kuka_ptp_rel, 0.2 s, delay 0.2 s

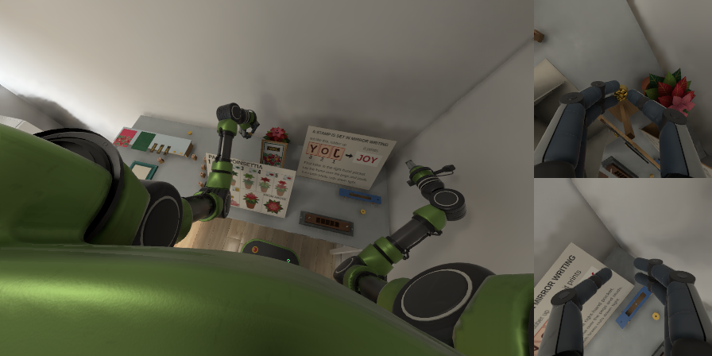R joints 36 2 113 51 -67 85, 580 -460 311, 65 -31 -70, -63 -73 -26, 29, tips 0 -24 146, 12 22 147, -12 23 147. L joints 11 16 93 30 -71 130, 645 275 223, 18 3 -98, 79 -60 13, 9, tips 0 13 144, 12 -13 146, -12 -13 146. Torso joints 769. Base. Camera 93 18 953, 41 12 -90, 29 -96 0

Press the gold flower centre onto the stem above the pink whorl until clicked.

R: GRIP(28.8)
L: PTP_REL {A1 -4.02, A2 5.96, A3 -7.56, A4 -2.35, A5 -0.86, A6 3.57}
L: GRIP(0.0)
